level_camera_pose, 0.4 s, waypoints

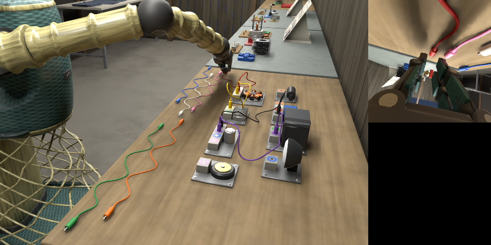R 212 454 1576, 25 57 78, -95 0 30, 22. Base. Camera 501, 0 44 90, 100 0 0
R553614644525557578405500530022 B500500500

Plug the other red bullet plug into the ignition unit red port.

R553618644525557578405500530022
